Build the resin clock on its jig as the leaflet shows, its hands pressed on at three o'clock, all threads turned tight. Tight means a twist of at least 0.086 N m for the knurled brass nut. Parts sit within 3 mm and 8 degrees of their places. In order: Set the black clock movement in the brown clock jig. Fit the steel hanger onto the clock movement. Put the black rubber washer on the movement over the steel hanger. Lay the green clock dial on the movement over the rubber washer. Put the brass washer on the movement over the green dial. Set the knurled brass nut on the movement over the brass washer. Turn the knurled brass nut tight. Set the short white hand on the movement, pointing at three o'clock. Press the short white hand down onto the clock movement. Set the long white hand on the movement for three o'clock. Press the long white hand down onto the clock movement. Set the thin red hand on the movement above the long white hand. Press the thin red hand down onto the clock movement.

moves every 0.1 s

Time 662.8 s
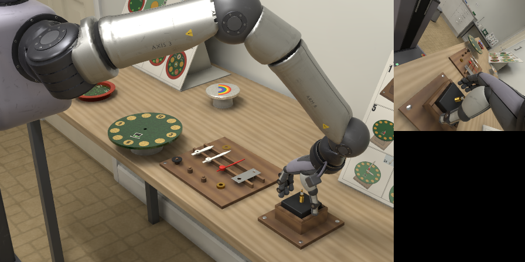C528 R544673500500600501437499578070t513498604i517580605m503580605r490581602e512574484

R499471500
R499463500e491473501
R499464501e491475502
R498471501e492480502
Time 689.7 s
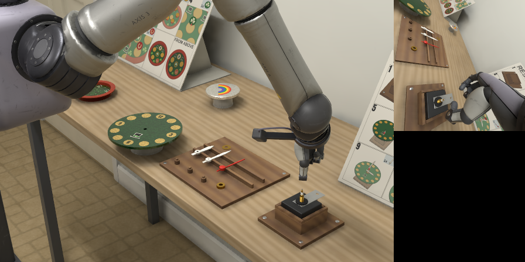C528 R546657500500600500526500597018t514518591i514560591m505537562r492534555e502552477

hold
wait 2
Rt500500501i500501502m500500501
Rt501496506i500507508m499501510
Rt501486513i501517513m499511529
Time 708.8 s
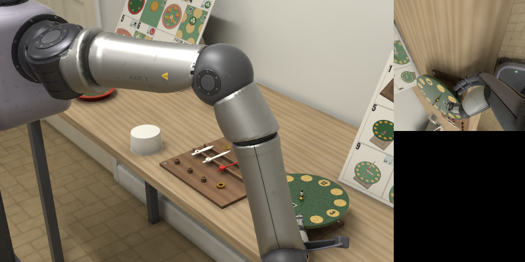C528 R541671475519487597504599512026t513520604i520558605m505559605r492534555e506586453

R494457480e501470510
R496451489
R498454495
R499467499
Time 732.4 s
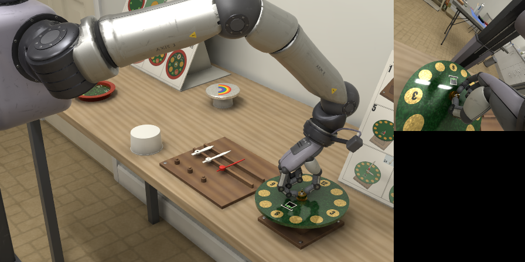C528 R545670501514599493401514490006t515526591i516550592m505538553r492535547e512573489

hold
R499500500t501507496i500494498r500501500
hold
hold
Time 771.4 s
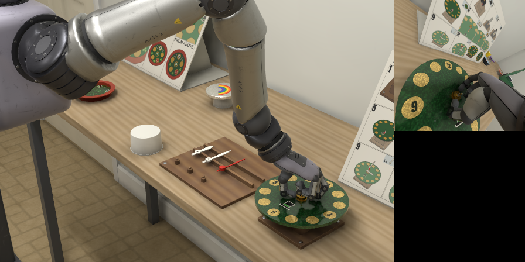C528 R546672499500600500597500477013t514522590i515557592m506536560r492534554e507560476

Rr500500502
Rm500500501
R499498500
R499491500
R499483501500499500500i499499499
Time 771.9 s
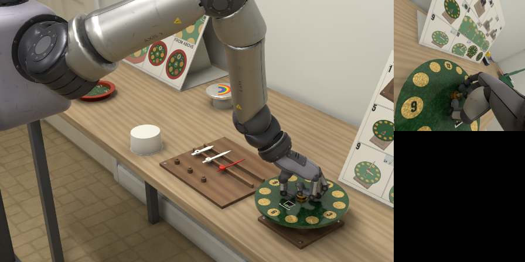C528 R546671499500600500597500477013t514522590i515557592m505536562r492534555e506560476

R496478506500491500500
R491479512500482500500i500499500e488484488
R481484526500467500500t500501500
R472489539500456499500
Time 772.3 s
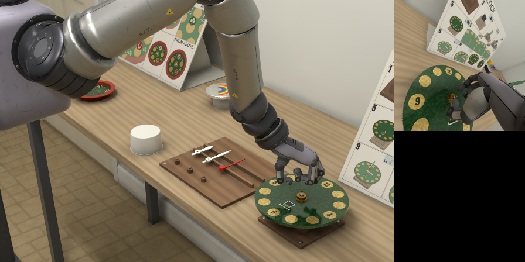C528 R543665503500600500600500494012t514522590i514556592m505536562r492534555e503554474

R463494551500447499500
R458497559500442500500
R455501563501440500500
R453503565501439500500
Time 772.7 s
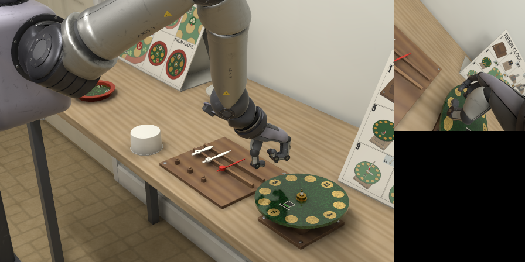C528 R530663520501600500584500555011t514523590i515556592m505536562r492534555e502554472

R453506565501439500500
R453508566501439500500
R454511565501440500500
R454513564501440500500
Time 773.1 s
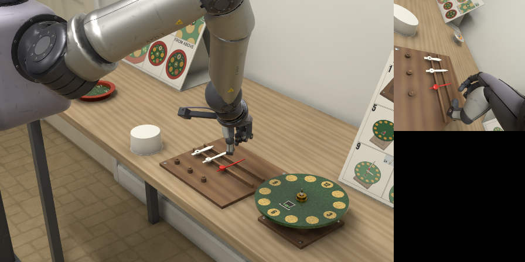C528 R513666541501600501528499596011t514523590i515556592m505536562r492534555e507560478

R457517561501442500500
R460519556501445500500
R467522546501452501500
R474522535501461501500e510542528
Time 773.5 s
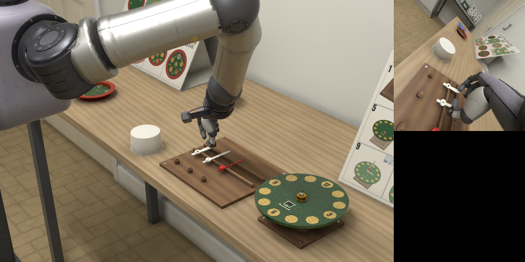C528 R499672559500600501465499594011t514523590i515556592m505536562r492534555e512573489

R483521523501472501500
R490517513501481501500
R494511506500489500500
R498505502500495500500
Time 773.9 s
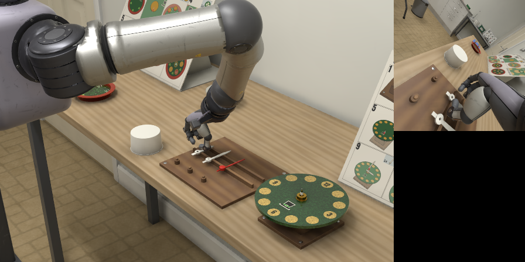C528 R495678565499600501441498581011t514523590i515556592m505536562r492534555e513583495

R499501501
hold
hold
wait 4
R499503500
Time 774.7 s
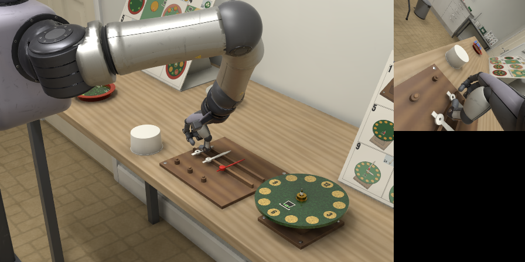C528 R495679565499600501440498580011t514523590i515556592m505536562r492534555e514583496

R499507500
R499510500
R499510501
R499508501
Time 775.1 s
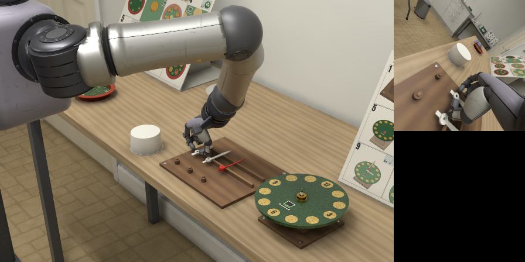C528 R495682565499600501440498580011t514523590i515556592m505536562r492534555e514585496

R499505501
hold
R498501500
hold
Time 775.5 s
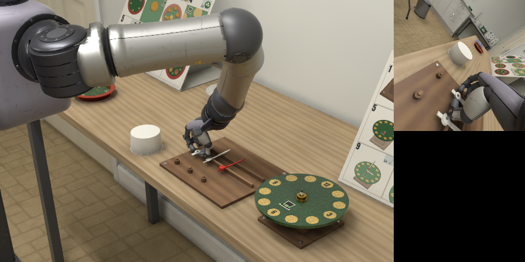C528 R495683565499600501440498580011t514523590i515556592m505536562r492534555e514587496

Rt500504500i500495500
hold
Rt501504500i501495500
Ri501495500
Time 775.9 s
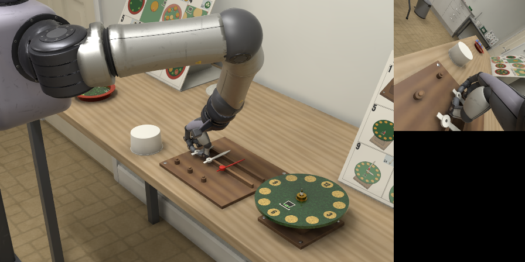C528 R495683565499600501440498580005t514526590i515551592m505536562r492534555e514587496

Ri501495500
Rt500498500i500499499
Rt500500499i500499498m500500498r500500498
hold
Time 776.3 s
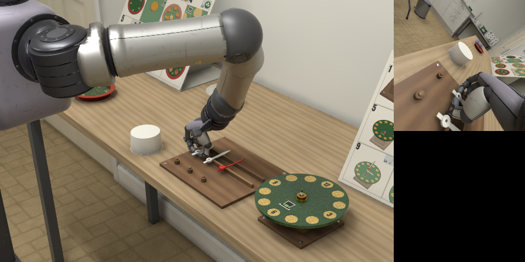C528 R495683565499600501440498580005t515525590i515549591m506536561r492534554e514587496

Rt500503499i500498500m500500497r500500497
hold
Ri500498500m500500498
Ri500497499r500501499
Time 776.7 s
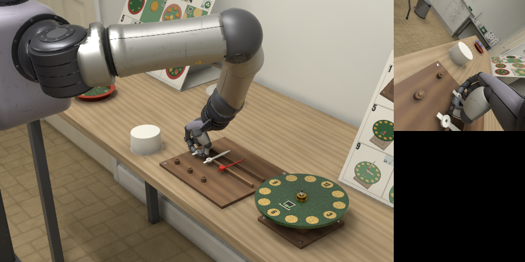C528 R495683565499600501440498580004t514527590i515549592m506537558r492534552e514587496

Rt500502500m500500499
hold
Rt500503499r500500499
hold
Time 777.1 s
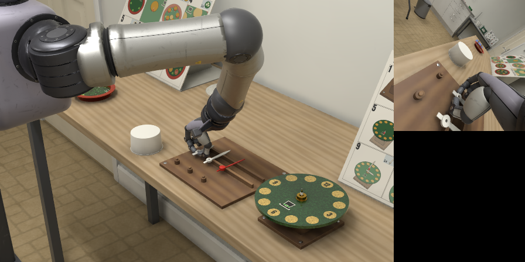C528 R495683565499600501440498580003t514527590i515548592m506537558r492535551e514587496

R499498501
R499494501
R499487500
R501479498500503500500
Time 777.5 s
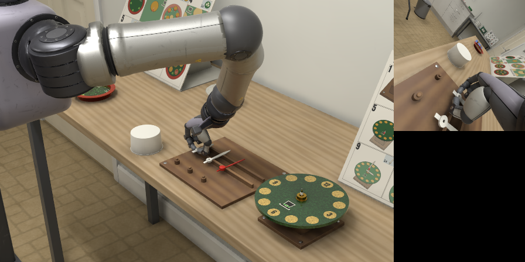C528 R495681565499600501440498580003t514527590i515548592m506537558r492535551e514585496

R505471493500508500500
R514465480500518500500
R524463466500527500500
R533466451501535500500
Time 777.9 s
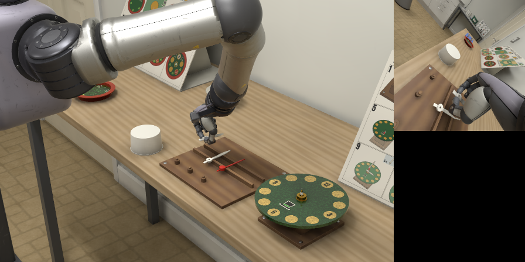C528 R501670558499600502458498591003t514527590i515548592m506537558r492535551e513575488

R540471442501539500500t501503499i501497499m500500499
R544478436501541500500
R546483434501541500500
R547488433501541500500
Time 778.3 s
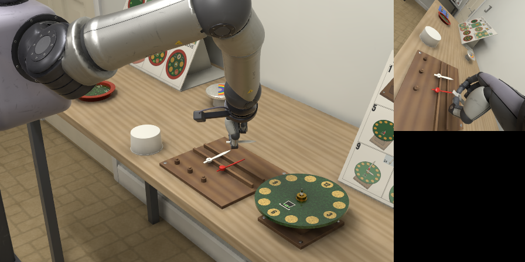C528 R517663538500600504504496600003t515527590i516548592m506537557r492535551e507565467

R547492433500541500500
R548496432500542500500
R548499433500542500500
R545502438500540499500
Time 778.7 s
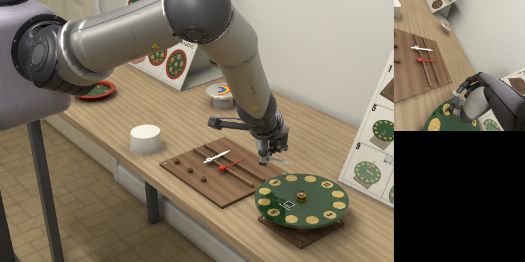C528 R533661516501600505550495587003t515527590i516548592m506537557r492535551e499562454

R540504444499537499500
R532507455499532499500
R524510467499526499500
R514512480499518499500
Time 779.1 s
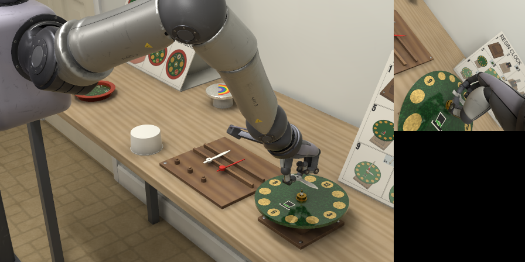C528 R545664502504600504577495564003t515527590i516548592m506537557r492535551e497561451

R506512490
R502508497
R500504500
hold
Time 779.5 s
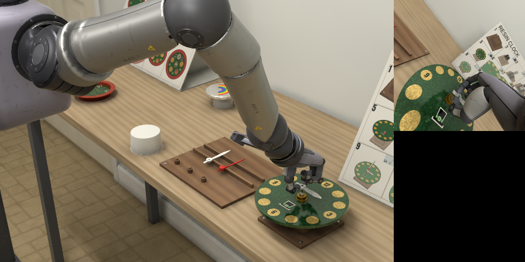C528 R546667500504600503580495559003t515527590i516548592m506537557r492535551e499563452

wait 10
R500499501
R500499502
hold
hold
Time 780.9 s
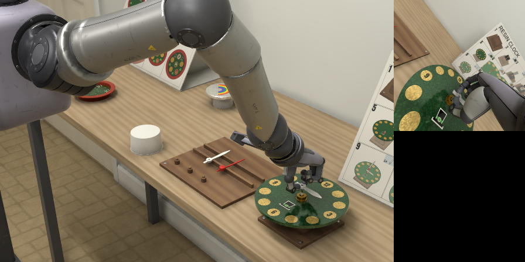C528 R546667501504600503580495559003t515527590i516548592m506537557r492535551e499563452

hold
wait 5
R499500500499501498500
R498502500498502497500e500503498
R498503500498503496500
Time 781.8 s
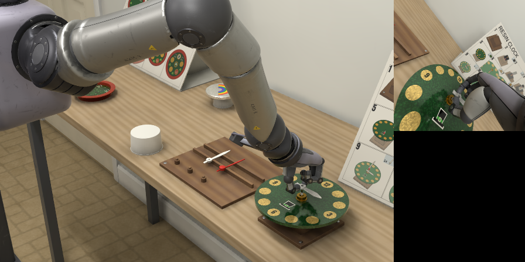C528 R546667501506600502581494558003t515527590i516548592m506537557r492535551e499563452

R499505500498502496500
R499506500
R499507500
R499507501
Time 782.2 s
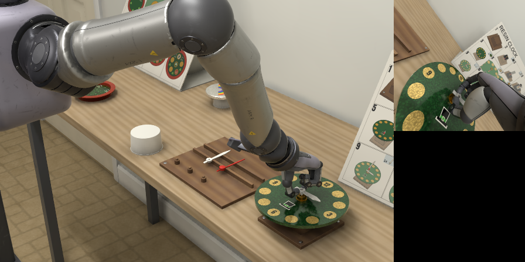C528 R546669500509600500582492557003t515527590i516548592m506537557r492535551e500565452

R500506501
hold
hold
R499500500
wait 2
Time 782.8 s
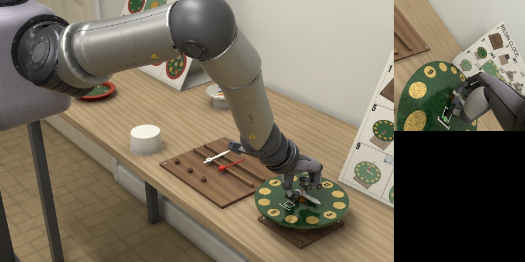C528 R546671500509600501581492557003t515527590i516548592m506537557r492535551e500567451

hold
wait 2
Rt501501500i500498499
Rt501500500i500499500
Rt500498500i500502500
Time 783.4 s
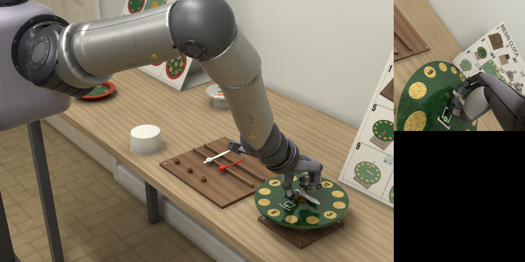C528 R546671500509600500582492557003t515527590i516548592m506537557r492535551e500567451

Rt500497500i500503500
Rt500496500i500504500
Rt500496501i500504500
Rt499496501
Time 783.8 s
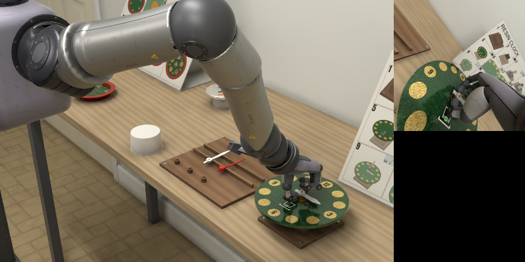C528 R546671500509600500582492557010t515523590i516553592m506537557r492535551e500567451

Rt499500500i499503500m500500502r500500502
R499497501m500500504r500499503
R499493501t500502500m500500504r500499504
R499491500501500502500m500500503
R500492499502500505500
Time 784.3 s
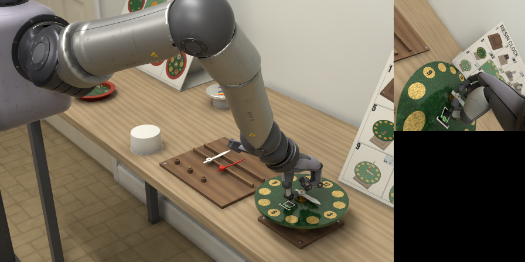C528 R546669500509600501582492557010t514523590i515555592m506536561r492534555e500565451

R500495498502501505500
R500497498502501504500m500500501
hold
hold
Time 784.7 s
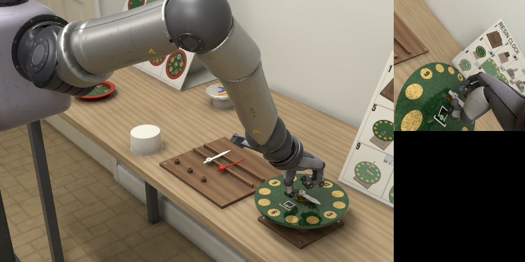C528 R546668500504600503582495557010t514524590i515555592m506536562r492534555e499564451

hold
Rt500504500i500496500
Rt500505500i500495500
Ri500495500
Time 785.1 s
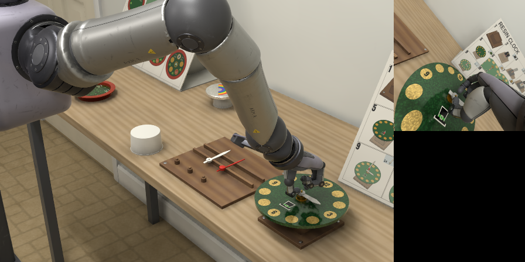C528 R546668500504600503582495557004t514527590i515551592m506536562r492534555e499564451

R499500501i500496500
hold
Rt500501500i500498500
Rt500503500
Rt500500499i500497498
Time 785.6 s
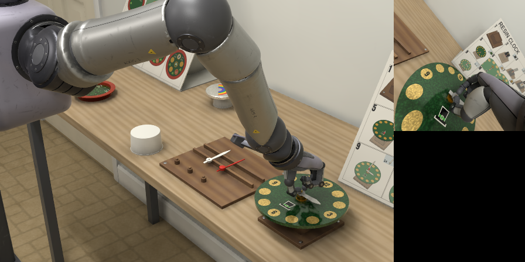C528 R546668500504600503582495557000t514530590i515548592m506536562r492534555e499564451

Rt501505497i501493496m500500498r500500499
R499501501t500501499i500499499m499500500r500500501
R500502501t501504499i501497499m500500499r500500499
R499502500t500499502i500503502m500500501r500500501
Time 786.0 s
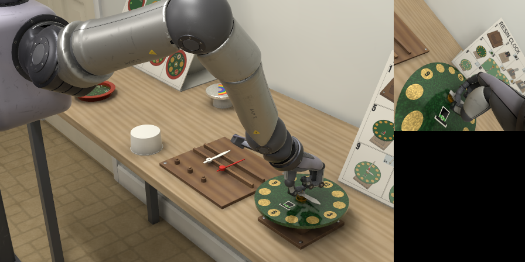C528 R546669500504600503582495557000t515532589i516545590m505536561r492534555e499565451

Ri499503502
Ri499504502
Ri499503501
hold
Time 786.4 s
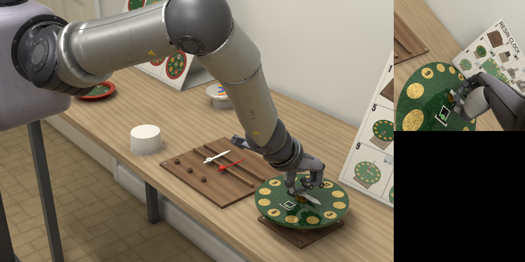C528 R546669500504600503582495557000t515532590i515548591m505536562r492534556e499565451

hold
hold
R500503501t499499501
R500505501
R500508501i499501502
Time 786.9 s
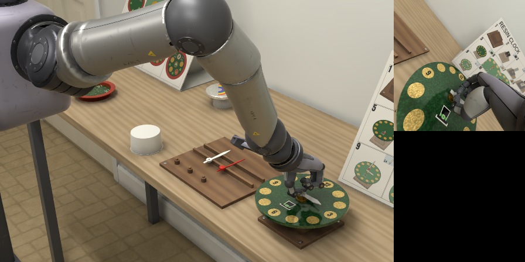C528 R546669500504600503582495557000t515532590i515548591m505536562r492534556e500565451

R500510501
R500511500t500499501i500501501
R499512500t500502499i500498499m500500499r500500499
R499512500t501506498i501495498m500500497r500500497
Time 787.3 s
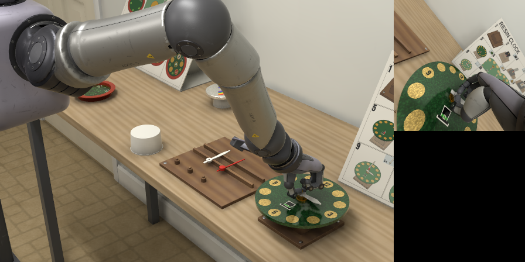C528 R546670500505600503582494557000t515532588i516547589m505536562r492534555e500567451

R499510500t501507498i501494498m500500498
R499506500t501504500i501496500r500500499
R499502500t500498502i499501502m500500501r500500501
R499499500t500495503i499505503m500500502r500500502
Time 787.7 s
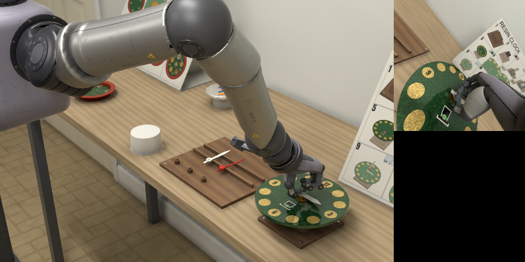C528 R546670500504600503582495557000t515532588i516547589m506536561r492534554e500566451

R499497500t500494503r500500502
R499494500t500493503i499506503
R499490500t500494502i499505502
R500485501t500497501
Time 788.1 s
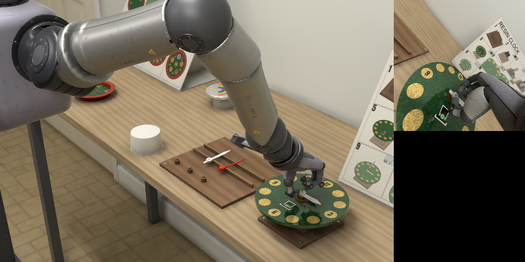C528 R546668500503600503582495557007t515525591i515553592m506536562r492534555e499564451

R500483501t500501500i500500499
R500486501
Ri500499500
R499497501i500499500
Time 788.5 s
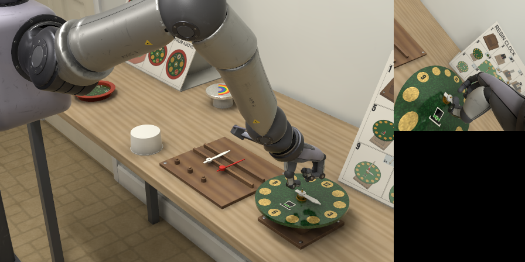C528 R546664500504600503582495557005t515527591i515553592m506536562r492534555e498560452

hold
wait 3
R496496505499505500500t499496500i499504500
R492493512499512500500
R482491526500522500500t500496500
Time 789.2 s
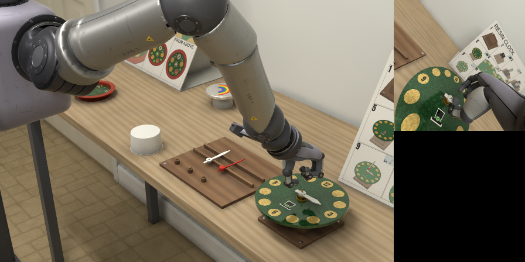C528 R545663501504600502585496552009t514524591i514555592m506536562r492534555e498558455

R472493540500531500500i500501500
R462498553500539501500e519487572
R455502560499544501500e520497583
R451507564499545501500e517508589
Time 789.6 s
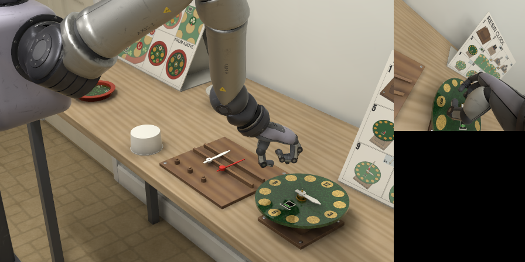C528 R534661516504600501599496514011t515522591i514556592m506536562r492534555e502553477

R448510564499545501500
R448514565500545501500
R448516565501545501500
R451520561501543502500
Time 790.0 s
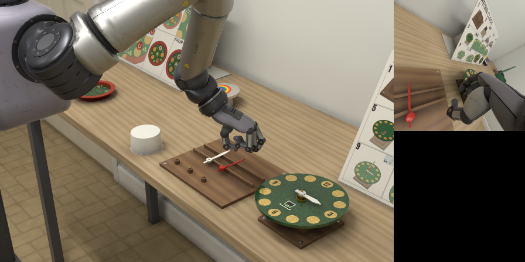C528 R517666537504600499593496463011t515522591i514556592m506536562r492534555e504560507

R455523556501540502500
R462525545501535502500
R471525535500529501500
R481523522500520501500
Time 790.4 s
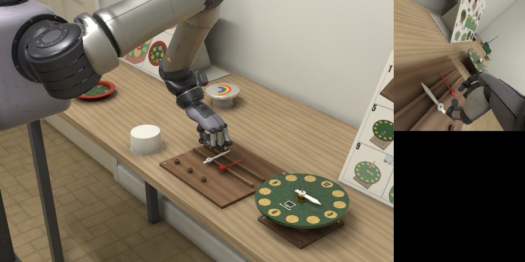C528 R503674553502600498569498428011t515522591i514556592m506536562r492534555e500574525

R490518512500513500500
R495511504501507500500
R498505501
hold
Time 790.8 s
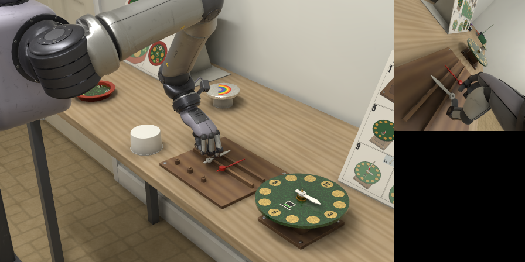C528 R501679555501600498560498420011t515522591i514556592m506536562r492534555e499579528

hold
hold
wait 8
R500503499500496500500
R501506498500494500500
